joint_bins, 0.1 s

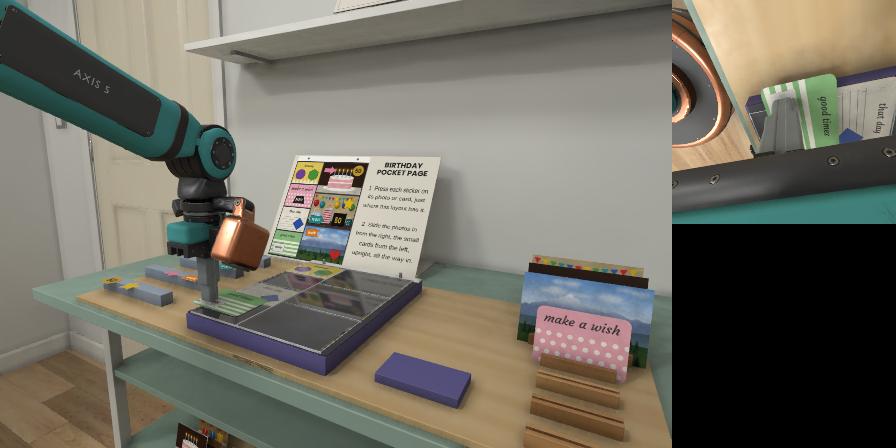R joints 12 -8 121 0 67 94, 537 -104 55, 0 0 -100, 96 -28 0, 0. Camera -8 -464 288, 95 26 -19, 26 -97 0

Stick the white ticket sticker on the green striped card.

128 128 129 128 127 128 0
